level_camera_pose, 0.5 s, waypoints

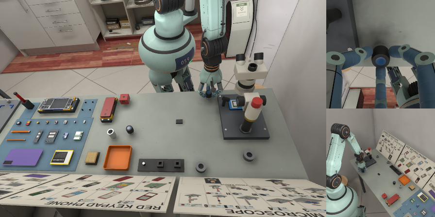R 131 653 577, 0 100 0, -83 0 55, 31, tips 0 -23 147, 20 12 146, -21 12 146. Base. Camera 1514, -10 79 61, 99 13 0
R533663394500600500417500555031t500500500i500500500m500500500 B500500500

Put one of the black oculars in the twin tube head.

R533663394500600500417500555010t500511497i488492496m511494496
